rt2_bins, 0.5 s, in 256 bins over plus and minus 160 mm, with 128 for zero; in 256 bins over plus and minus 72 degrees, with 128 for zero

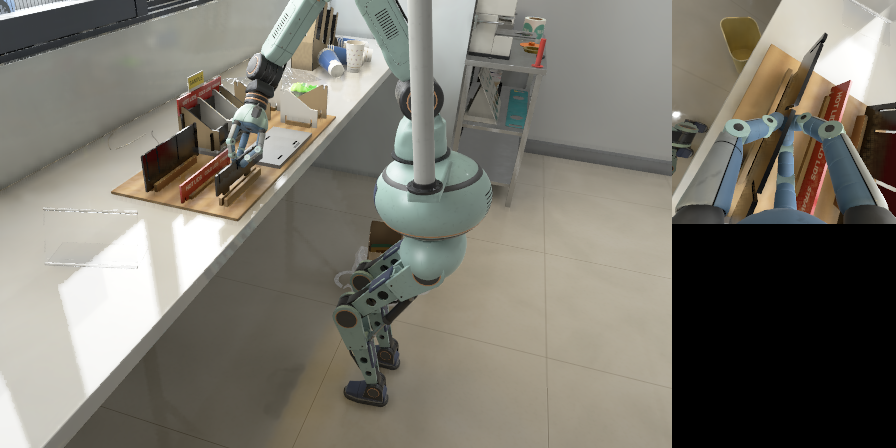R 361 291 937, 0 63 -77, 100 1 0, 0, tips 0 -8 146, 5 6 144, -5 6 144. Base. Camera -254 1450 1544, 25 -82 -52, -95 -32 5

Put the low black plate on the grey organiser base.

0 123 51 143 128 128 128 201 128 128 128 129 127 129 127 127 129 128 128 128
